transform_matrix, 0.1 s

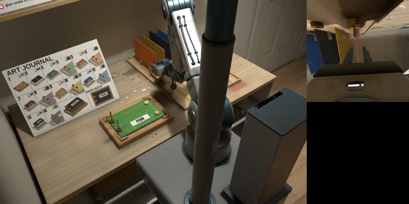R 643 -186 81, 96 0 -28, 0 100 0, 28. Base. Camera -352 448 863, 64 -39 -66, -56 -83 -5
matrix: -0.282 0.001 0.959 0.643 0.002 1.000 0.000 -0.186 -0.959 0.002 -0.282 0.081; gripper: 0.028
base: 0.000 0.000 0.000

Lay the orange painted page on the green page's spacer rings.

matrix: -0.283 0.002 0.959 0.645 0.001 1.000 -0.002 -0.186 -0.959 0.000 -0.283 0.081
